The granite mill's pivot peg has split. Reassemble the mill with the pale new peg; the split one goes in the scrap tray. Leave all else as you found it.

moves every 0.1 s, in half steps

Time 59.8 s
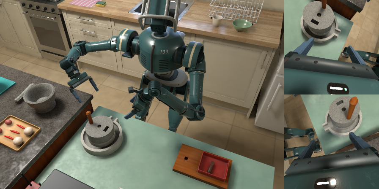C544 R416725483550576458435500424110e389704579 L473724456437576513519499598110e561734456

hold
hold
hold
hold
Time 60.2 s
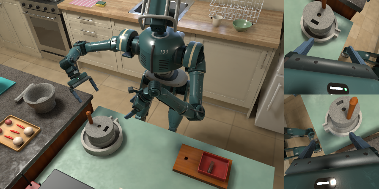C544 R416725483550576458435500424110e389704579 L473724456437576513519499598110e561734456

done
